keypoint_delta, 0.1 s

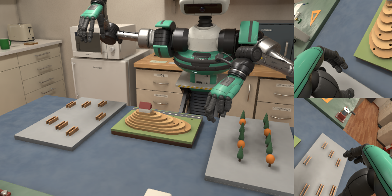R -215 129 1084, 0 100 0, -36 0 -93, 96, tips 15 -12 123, 21 106 124, 4 106 125, -13 107 122, -28 104 102. L 227 351 766, -1 100 0, 82 1 58, 42, tips 15 -19 124, 24 -75 126, 7 -75 125, -10 -41 66, -21 -39 59. Base. Camera 453, -1 35 94, 100 2 0

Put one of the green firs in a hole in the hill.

R500500500500500500500500500 L546507480502500494502502510t500500500i500500500m500500500r500500499l500500500
